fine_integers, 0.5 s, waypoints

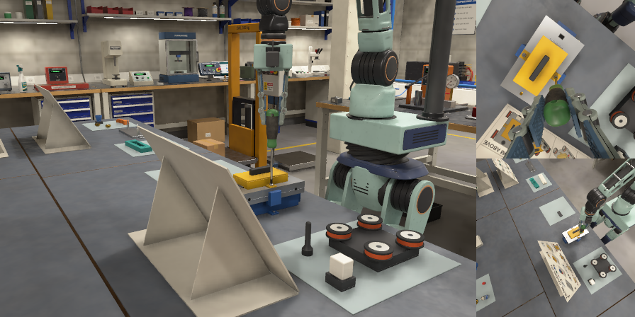R 407 -3 263, 0 0 -100, -78 63 0, 31. Base. Camera 1078 878 442, -52 -81 -26, -84 54 0
40715,-309,26279,13480,-28366,-66,3083,0,0,0

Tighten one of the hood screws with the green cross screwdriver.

40603,-147,26878,11095,-29361,-124,0,-3,5,2
